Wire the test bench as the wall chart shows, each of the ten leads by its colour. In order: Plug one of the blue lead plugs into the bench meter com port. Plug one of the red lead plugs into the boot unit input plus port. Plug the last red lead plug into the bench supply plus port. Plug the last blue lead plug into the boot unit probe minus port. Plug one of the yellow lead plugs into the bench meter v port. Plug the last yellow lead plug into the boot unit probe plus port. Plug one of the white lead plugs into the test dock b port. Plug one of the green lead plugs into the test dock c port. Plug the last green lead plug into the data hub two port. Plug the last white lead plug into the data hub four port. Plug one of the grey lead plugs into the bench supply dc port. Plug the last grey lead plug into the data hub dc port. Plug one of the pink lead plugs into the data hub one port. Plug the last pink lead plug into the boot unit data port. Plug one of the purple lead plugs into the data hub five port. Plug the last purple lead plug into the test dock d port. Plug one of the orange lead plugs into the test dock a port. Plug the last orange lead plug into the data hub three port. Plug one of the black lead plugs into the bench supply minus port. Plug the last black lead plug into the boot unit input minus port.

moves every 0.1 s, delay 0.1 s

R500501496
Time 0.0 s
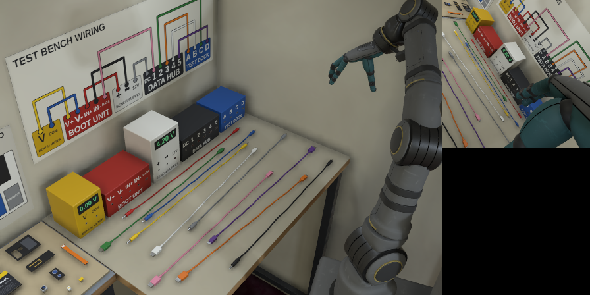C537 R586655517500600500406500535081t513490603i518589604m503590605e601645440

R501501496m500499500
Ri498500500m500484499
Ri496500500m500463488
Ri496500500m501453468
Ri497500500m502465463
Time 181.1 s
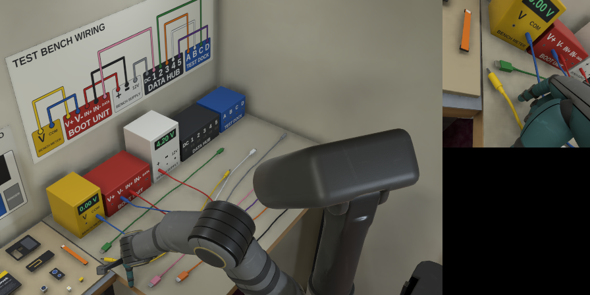C537 R451749452494600502474497597062t513488603i513589604m506537563e507650389

hold
hold
R500493501t500509500i499495501
R500486501t500513497i499490499
R499481502500502500500t500516490i499486493
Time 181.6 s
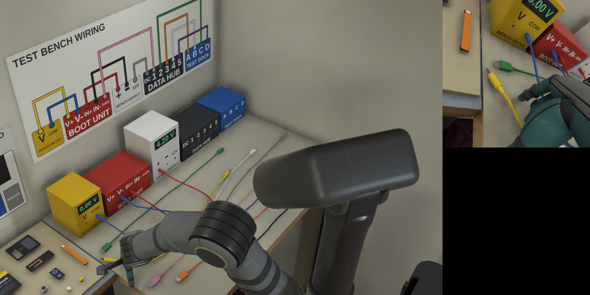C537 R451748452495600502474497597055t513494604i513586605m506537563e509649389

R498480503499504500500t500513488i500486487
R496484506498508500500t501510490i501490488
R494488509497511500500t501511495i501491494
R492491511496514500500t501510498i501490498
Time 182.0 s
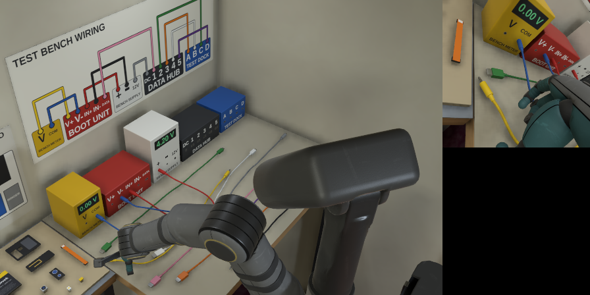C537 R451743453495600501477497597031t513510593i513569593m506537563e511648390

R491493511495515499500t501511499i501488500
R491493511495516499500t501509500i501489500
R491494510495515500500i501495500
R493495509496512500500i500497500
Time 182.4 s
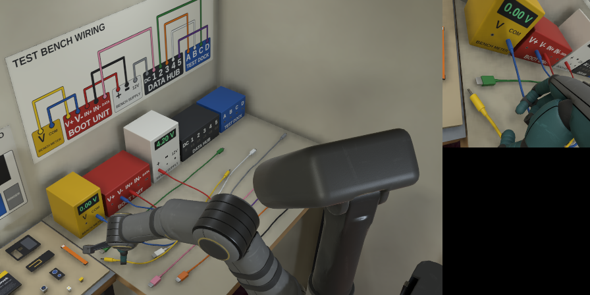C537 R448740456495600497495503600011t514523591i514555592m506537563e507650393

Rt499496499i500496499m500500499
R498498504499504500500t500503497i502489495m500500498
Rt500501500i500499500m499500500
Rt500504499i500497499m500499500
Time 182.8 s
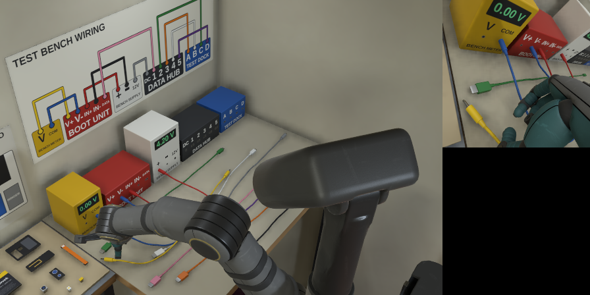C537 R446739458495600495503505600005t514525589i516548589m506537561e505651393

Rt500500501i499506502m500500501
hold
hold
hold
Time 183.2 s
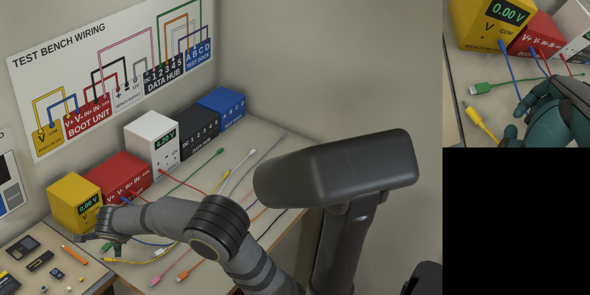C537 R446739458495600495503505600006t514526590i515553591m505537562e505651393

hold
hold
R496504500500507495500t500502500i500499500
R492509500499513489500t501505498i501496499m500500498
R486516499498521483500t500502499i500499500m500499500
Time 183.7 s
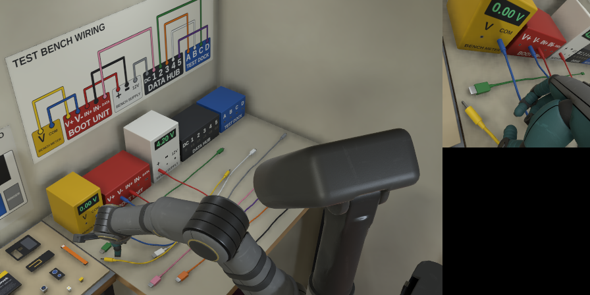C537 R446739458498600495509505600005t514527590i515552591m505537562e502653393

R484521499497524480500t501505498i501496498m500500498
R487523498497520484500t500498501i500501501m500500501
R493523497498513489500
R498519498
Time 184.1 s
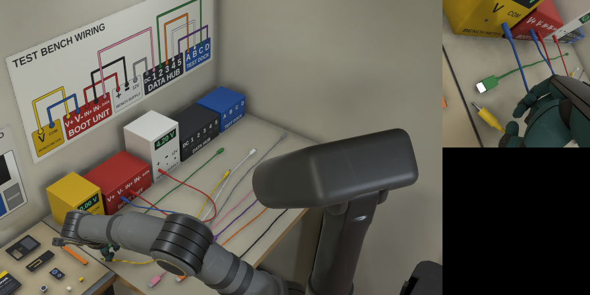C537 R442745457514599492529504596002t515529589i516551591m505537561e491662394

R501515498
hold
hold
hold
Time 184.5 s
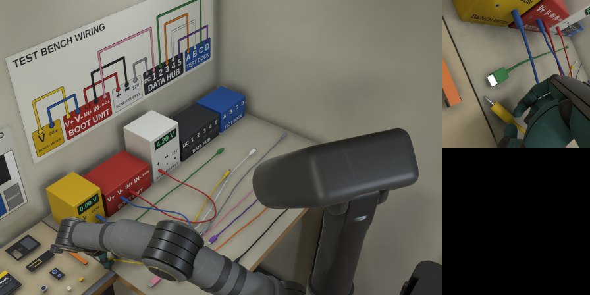C537 R442749456516598491533503594005t515527590i515552592m505537562e487667395

hold
hold
R501500501t500505500i500495500
hold
R500501501i500495500
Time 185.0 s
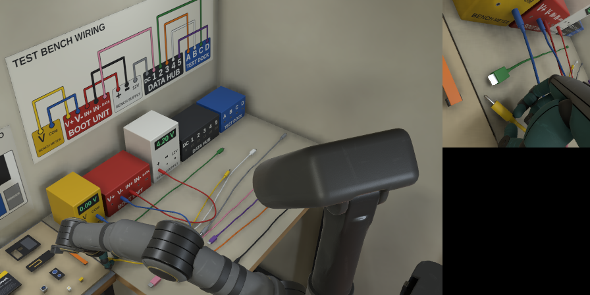C537 R442750456516598491532503595002t515529590i515550592m505537562e487667395

Rt500503500i501495500
Rt500502500i501495500
Rt500503500
Rt500503498i500496497
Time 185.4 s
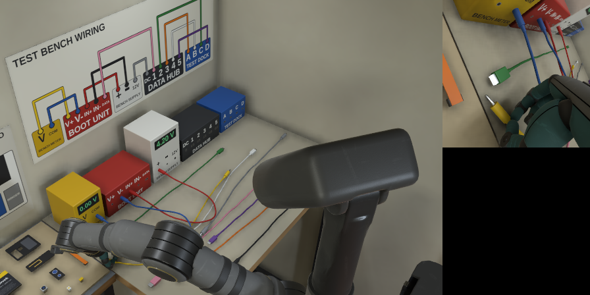C537 R442750456516598491532503595000t515532591i516545593m505537562e487667395

Rt502512492i502488491m500500498
R501500500t503518487i504483485m500500497
Rt503517488i504484488
Rt503518488i504484488m500500497
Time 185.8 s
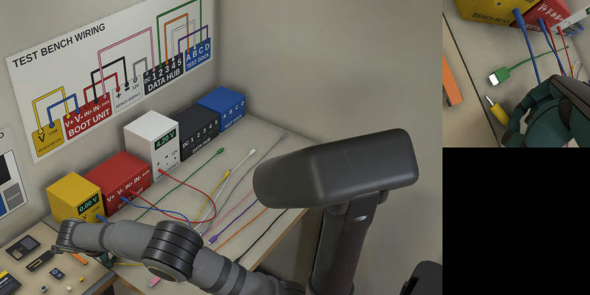C537 R442750456516598491532503595000t515534589i516542590m505537560e486667395

Rt503518487i504483487
R500496501t503520486i504482486m500500497
R500490501t504520485i505482485
R500487501t503520486m500500497
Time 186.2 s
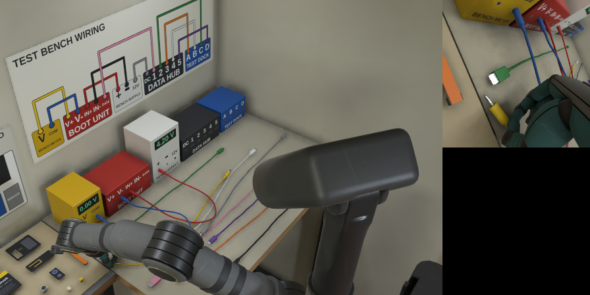C537 R442749456516598491532503595000t515534590i516542591m506537557e487667395

Rt503518487i504484487
Rt504520485i504483485m500500498
Rt504522483i505481483m500501498
Rt505523482i505480482
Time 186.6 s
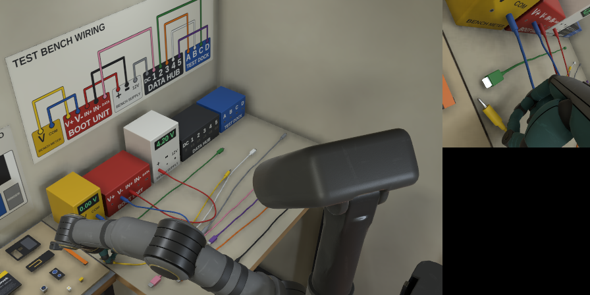C537 R442747456516598491532503595000t514535590i516542591m506537554e488666395

hold
Rt504521484i504482484
Rt503518487i504484487
Rt502514490i503487490m500500498
Rt502511492i503491492
Rt501507495i502494495
Rt501504496i502497497m500501498
R502497500501501503500t500502497i501498498m500500499
R504493498503501509500t500497499i500504500m500499504
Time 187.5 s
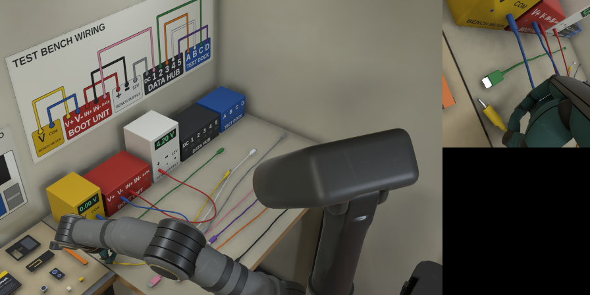C537 R442747456516598491532503595000t515534590i517542591m506538550e488666395

R506489496505502515500t500492500i498510501m500498509
R507486494507502519500t500490501i499512502m500499511
R506488494506502517500t500493501i499508501
R504492496504501512500t500497501
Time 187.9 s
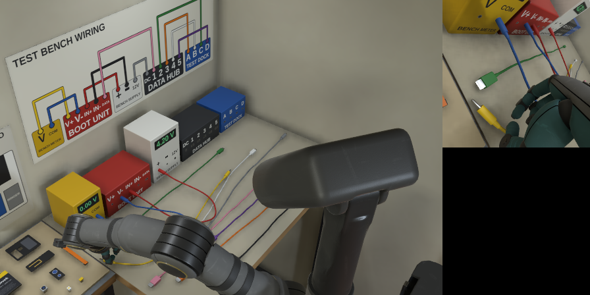C537 R443744456504600495534503594003t514528589i516551591m506536558e492661392

R502497498502501506500i499500500
Rt500501500
Rt500501500
Ri500499500
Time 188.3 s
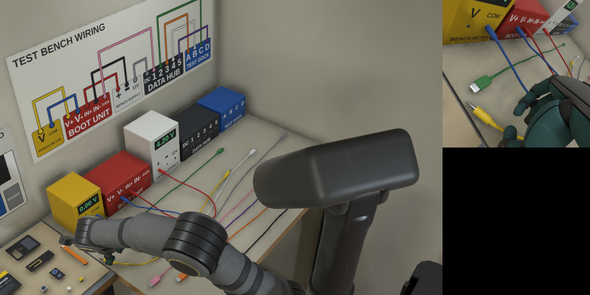C537 R444743455494600499534503594007t514526590i515554592m506537562e496657390

hold
R500501501t500503500i500495500
R499504501t500504500i500495500
R498507502
R497508502501500500500t500503500
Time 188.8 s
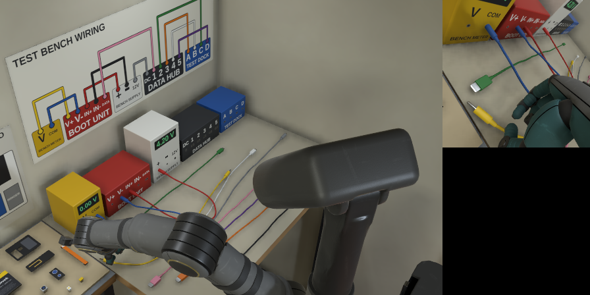C537 R444744455494600499534503594001t514529590i515549592m506537562e496658390

R496509503t501500500
R496509503t501503498i501494497m500500499
R497509502t500501500i500499500m499500500
R498508502t500503499i501497499
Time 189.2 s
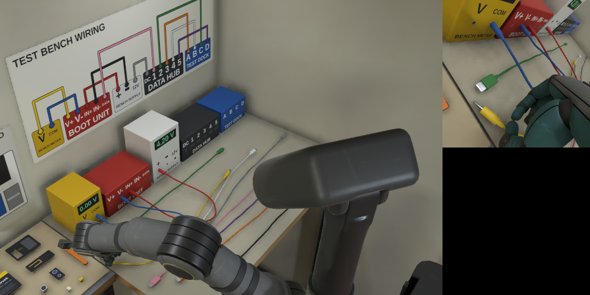C537 R442746455494600500534502594000t515531589i516546591m506537562e494659390

R498506501t500500501i500502501m500500501
R499505501
R499506501i499502501
R500508501
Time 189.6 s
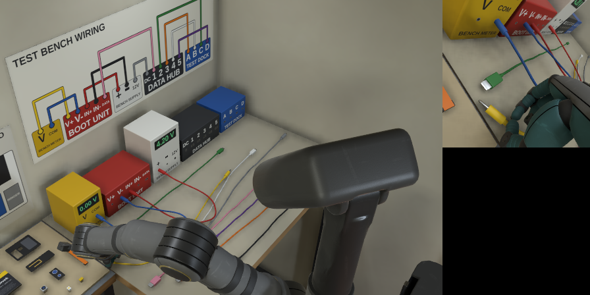C537 R442748455494600500534502594000t515532590i516547591m505537562e492661390

R500510501
R501511501
R501510501
hold
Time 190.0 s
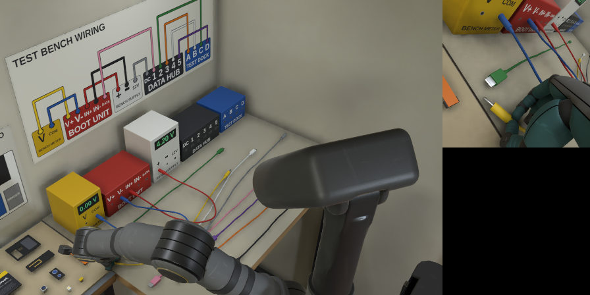C537 R442751456494600500534502594000t515531590i515547592m506537562e491662390

hold
R500503500500500499500
hold
Rt499500501
hold
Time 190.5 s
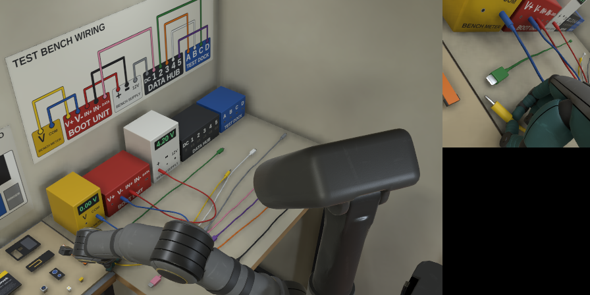C537 R442752456494600500535502594000t515532590i515547592m506537562e491662390

Ri501495500
hold
Rt501504499i501496498
Rt500504498m500500499
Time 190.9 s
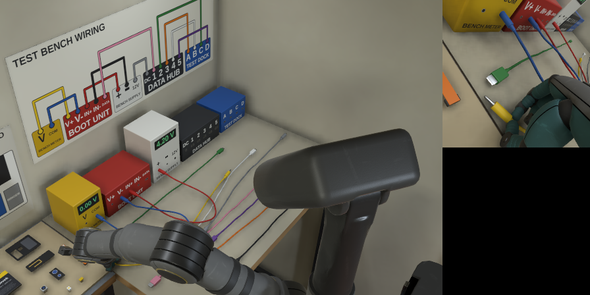C537 R442752456494600499535502594000t515531591i516545593m506537562e491662390

R500504500t500506498i500497498m500500498
hold
Rm500500498
R501504501t501506498i501495498
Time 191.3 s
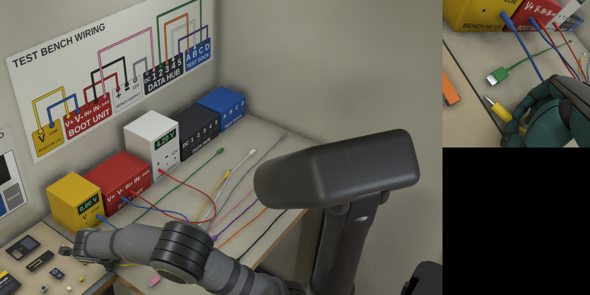C537 R442752455494600499535502594000t515532590i516546592m506537561e491662390

R501503501
R501502501t501507497i501494496m500500499
R501497501
R501489501t501508496i501493496m500500499
